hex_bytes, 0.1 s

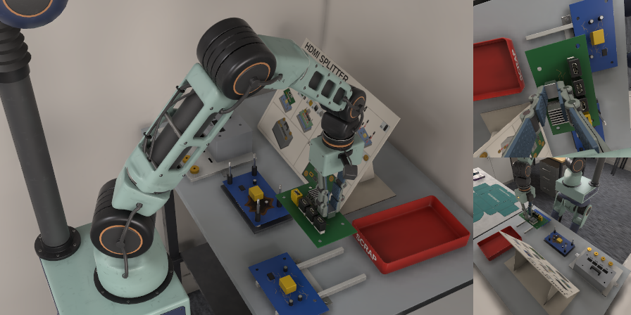R 201 961 984, 0 100 1, -89 0 -45, 19. Base. Camera 1970, 0 64 77, 100 0 0

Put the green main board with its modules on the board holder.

9037CE85680D80180DEAA800800800
